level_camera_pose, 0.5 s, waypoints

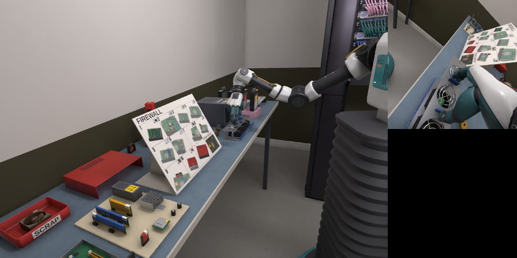R 210 380 1168, 0 100 0, -46 0 -89, 78, tips 16 1 125, 24 94 126, 6 94 125, -10 43 56, -22 42 51. Base. Camera 479, -2 34 94, 100 6 0
R553595542500600500454500411078t500500500i500500500m500500500r500500500l500500500 B500500500

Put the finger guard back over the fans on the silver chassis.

R560603560500600500454500411063t502538496i499480500m500480498
